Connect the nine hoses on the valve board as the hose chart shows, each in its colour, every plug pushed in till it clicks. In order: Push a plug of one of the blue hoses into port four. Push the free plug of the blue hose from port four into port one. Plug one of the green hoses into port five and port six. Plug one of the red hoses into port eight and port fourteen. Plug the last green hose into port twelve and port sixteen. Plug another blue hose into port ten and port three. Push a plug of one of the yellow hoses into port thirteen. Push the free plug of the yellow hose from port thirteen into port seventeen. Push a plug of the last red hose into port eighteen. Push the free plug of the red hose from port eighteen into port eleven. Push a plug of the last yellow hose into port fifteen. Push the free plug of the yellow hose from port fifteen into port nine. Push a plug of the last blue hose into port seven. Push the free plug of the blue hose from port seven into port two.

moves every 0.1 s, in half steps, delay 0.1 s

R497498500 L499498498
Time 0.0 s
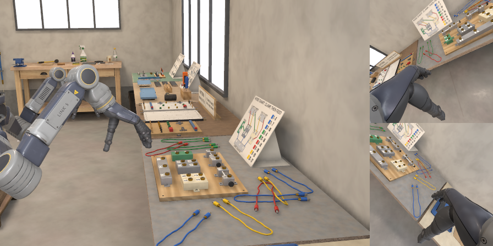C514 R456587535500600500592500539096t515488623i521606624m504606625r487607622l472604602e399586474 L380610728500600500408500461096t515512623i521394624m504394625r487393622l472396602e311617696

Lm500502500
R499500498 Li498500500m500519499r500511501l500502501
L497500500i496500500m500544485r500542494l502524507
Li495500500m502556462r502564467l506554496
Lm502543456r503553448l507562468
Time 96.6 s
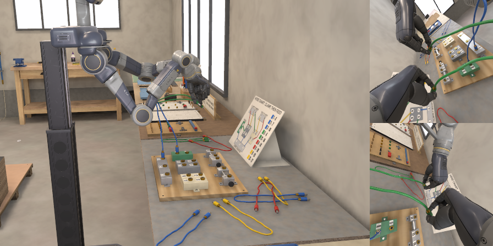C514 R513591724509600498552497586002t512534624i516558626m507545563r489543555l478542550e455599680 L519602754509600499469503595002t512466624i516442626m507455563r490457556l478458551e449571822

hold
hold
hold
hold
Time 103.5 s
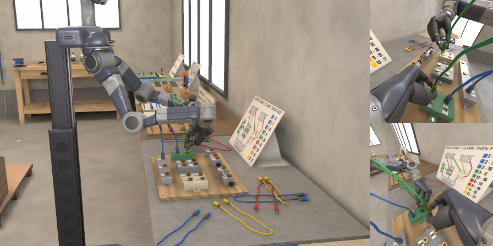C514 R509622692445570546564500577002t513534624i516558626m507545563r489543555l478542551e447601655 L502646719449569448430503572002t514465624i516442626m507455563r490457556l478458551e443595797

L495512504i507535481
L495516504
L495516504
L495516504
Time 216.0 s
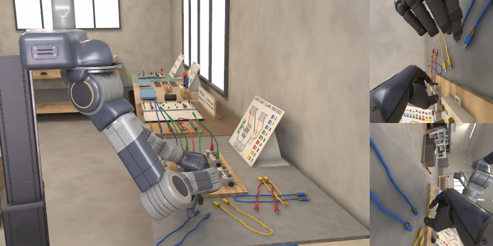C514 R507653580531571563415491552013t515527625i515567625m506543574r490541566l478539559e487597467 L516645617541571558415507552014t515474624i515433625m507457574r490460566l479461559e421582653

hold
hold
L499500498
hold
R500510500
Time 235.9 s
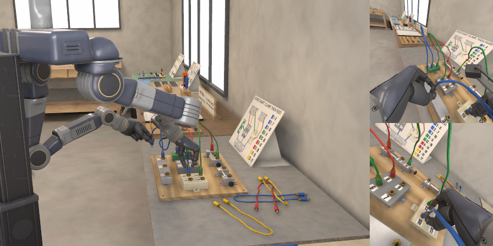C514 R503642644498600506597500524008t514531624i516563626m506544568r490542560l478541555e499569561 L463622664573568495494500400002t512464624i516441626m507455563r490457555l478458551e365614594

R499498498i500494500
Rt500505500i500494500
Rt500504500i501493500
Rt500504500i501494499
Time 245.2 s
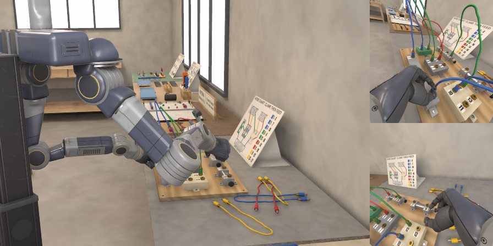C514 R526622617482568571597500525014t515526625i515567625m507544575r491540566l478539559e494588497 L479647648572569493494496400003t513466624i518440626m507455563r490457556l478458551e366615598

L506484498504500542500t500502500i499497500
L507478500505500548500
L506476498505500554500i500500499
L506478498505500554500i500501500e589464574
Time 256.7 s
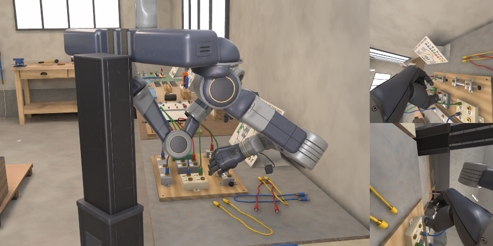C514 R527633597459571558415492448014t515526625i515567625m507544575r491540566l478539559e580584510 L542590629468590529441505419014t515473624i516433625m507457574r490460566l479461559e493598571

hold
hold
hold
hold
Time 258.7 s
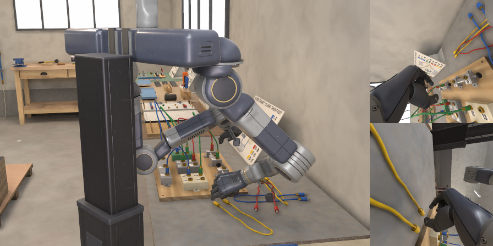C514 R529659597463571560411492455014t515526625i515567625m507544575r491540566l478539559e572593512 L539612630468571563415508448014t515473624i516433625m507457574r490460566l479461559e464612574

R497534500
R499526498t500505500i500495500e495504511
R499516498t501505500i500495500
Ri501495500
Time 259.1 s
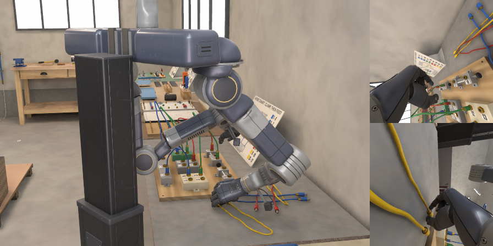C514 R529665597464570562410492456007t511531624i515563625m507544575r491540566l478539559e569595512 L539612630468571563415508448014t515473624i516433625m507457574r490460566l479461559e464612574

Rt504505500i501494500
R497512500498500497500t504506500i501493500
Rt504506500i501492500
R497510500t504502500i501495499
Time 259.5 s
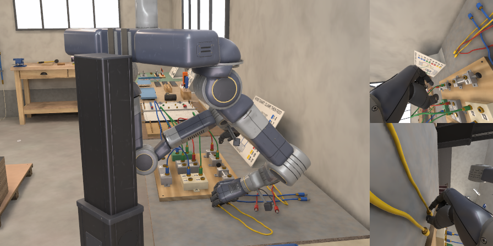C514 R529665597463570562410492456004t512534625i515561627m507544575r491540566l478539559e569595513 L539612629468571563415508448014t515473624i516433625m507457574r490460566l479461559e464612574

R498500501t505514495i503483493m500500498r499500499l501500499
R500488503t506527488i506471486m500500497r500500497l501500497 L496500498
R508476504t507535482i507465480 L489502485
R521464505t504529487i505473487m500500497r500500497 L481508467
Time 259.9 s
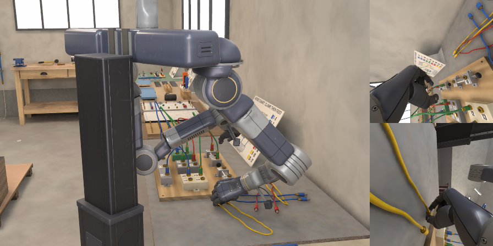C514 R529664597464571561410492456002t513534625i516558626m507544573r490540565l479539558e570595512 L539613630468571563415508448014t515473624i516433625m507457574r490460566l479461559e464612574

R539444509t503520492i503481492m500500497r500500497l501500498e527472503 L467514442
R557428513t503517494i502484494m500500497l500500498e535462507 L455518422
R567420518m500500497r500500497l500500498e535458511 L451526409
R573418521m500500497r500500497l500500498e533456518 L454538410
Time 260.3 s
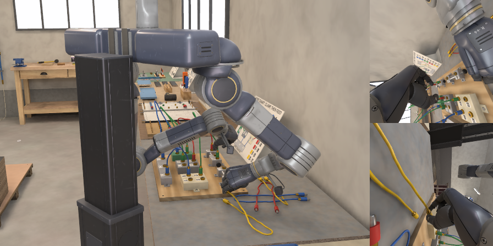C514 R540650600464571561410493456002t512535624i516559626m507544569r491540561l479539555e575589512 L531616615468571563415508448014t515473624i516433625m507457574r490460566l479461559e456614575

R572416524e531452522 L472556424500498500500
R565414524m500500497r500501498l500501498e528452524 L493574440
R545414524e524456519 L517588465
R518418521e519462513 L535594490
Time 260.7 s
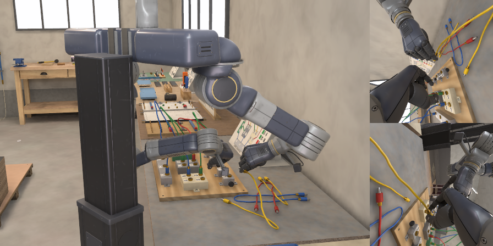C514 R555631605464571561410493456002t513535624i516559626m507544566r491540558l479540553e582579516 L527630600468570564415508448014t515473624i516433625m507457574r490460566l479461559e449614577

R472436513t504521493i504480492m500501497r499501499l500501499e511480502 L543594508
R432460505t504524491i504477490e502498493 L542586516
R402486498t505527489i505474488r499501499l500501499e495514489 L532562514
R388506493t506529487i503470485r500501499e490522493 L520540510
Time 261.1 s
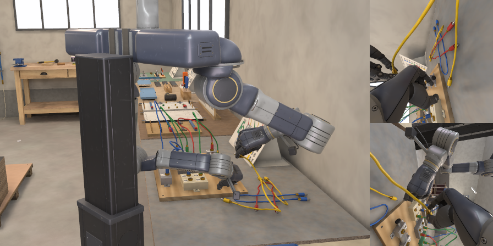C514 R547620608465571561410493456001t512536624i520559626m507545563r490541557l478541552e585574516 L536650602467570563415508447014t515473624i516433625m507457574r490460566l479461559e453614575

R390512492t507521492i501477490l500501499e488522497 L509520506
R399512490t508522492r500501499e487520502
R422506492t509526489i505474488r500501499e489514505
R449502495t509525490i505475489e495508506
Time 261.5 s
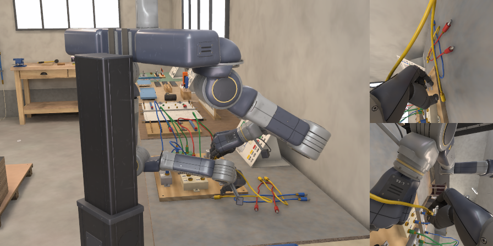C514 R525622606465571561410493456001t510536624i516558626m507545562r490542556l478542551e583578516 L539654603468570563415508448014t515473624i516433625m507457574r490460566l479461559e456614574

R476500498t508517494i503483493r500501499
R492498499501500502500i503484494
Rr500501500
Rt505518494
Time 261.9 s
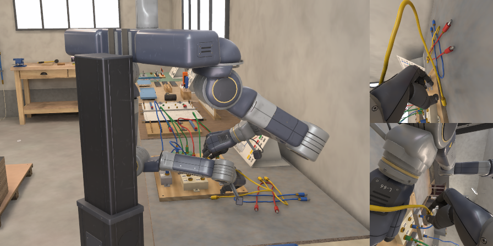C514 R520622606464571561410492456002t513535624i516558626m507545562r490543555l478542550e582579516 L539654603468571563415508448014t515473624i516433625m507457574r490460566l479461559e456614574

hold
hold
hold
hold
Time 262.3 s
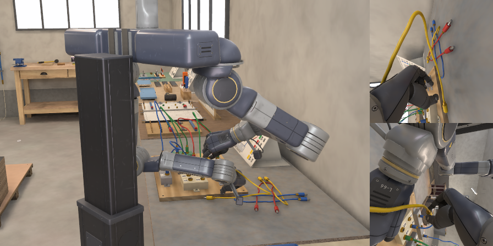C514 R520622606464570561410492456002t513535624i517558626m507545562r490544555l478542550e582580516 L539654603468571563415508448014t515473624i516433625m507457574r490460566l479461559e456614574

hold
R501500482 L497498482
R503500460 L496498461
R508500432e505500436 L494496435
R510498416 L494496420
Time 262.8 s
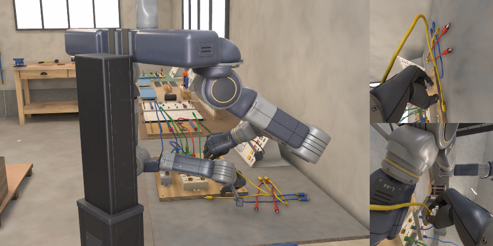C514 R521622602464570561410492456002t513535624i517558626m507545562r490544555l478542550e582580512 L538653599468571563415508448014t515473624i516433625m507457574r490460566l479461559e456614574

R508498427 L495496429
R503500450 L496498451
R501500477 L498498477
hold
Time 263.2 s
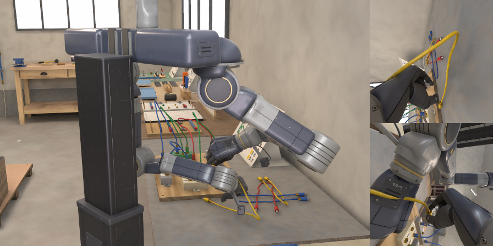C514 R523622586464570562410493457002t513535624i517558626m507545562r490544555l478542550e582581496 L538653584468570564415508448014t515473624i516433625m507457574r490460566l479461559e460613571

hold
hold
hold
hold
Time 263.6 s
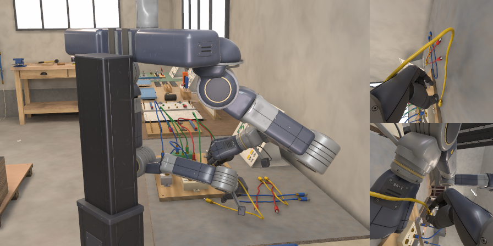C514 R523622586464570561410492456002t513535624i517558626m507545562r490544555l478542550e582581496 L538653584468570563415508448014t515473624i516433625m507457574r490460566l479461559e460613570

hold
hold
hold
hold
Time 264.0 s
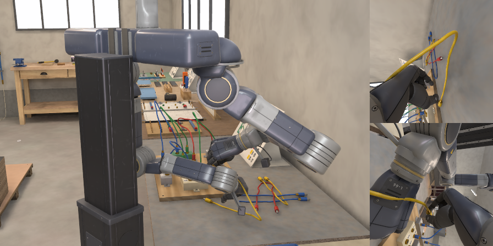C514 R523622586464570561410492456002t513535624i517558626m507545562r490544555l478542550e582581496 L538653584468570563415508448014t515473624i516433625m507457574r490460566l479461559e460613570

hold
hold
R499494508 L489496513500496500500
R500488520 L478494528500490500500
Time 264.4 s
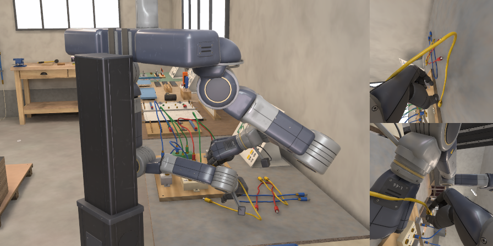C514 R523622586464570561410492456002t513535624i517558626m507545562r490544555l478542550e582581496 L538653584468570563415508448014t515473624i516433625m507457574r490460566l479461559e460613570

R500484534 L465492548500484500500
R502480543e512486546 L456490565500478500500
R500482537 L452496570500476500500
R499486526 L456504565500476500500
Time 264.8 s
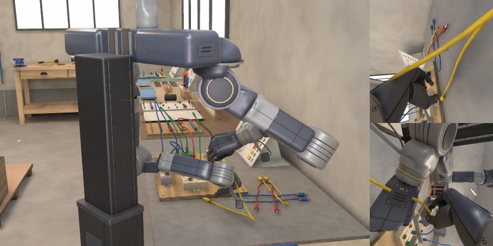C514 R524619593464571561410492456002t513535624i517558626m507545562r490544555l478542550e584579503 L531651593461570559422508438014t515473624i516433625m507457574r490460566l479461559e456614573

R498492511 L467510546500482500500
L480512527500490500500
L491508512
L494502502500498500500
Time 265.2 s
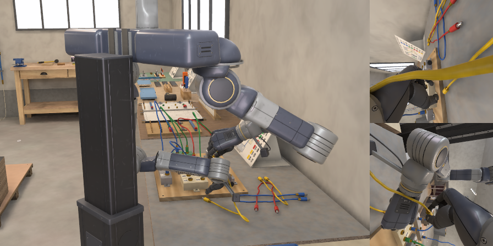C514 R524617596464571561410492456002t514535624i517558626m507545562r490544555l478542550e584578506 L524653604453571553431508428014t515473624i516433625m507457574r490460566l479461559e453614575

L497500500
Rt503518493i502485494
hold
hold
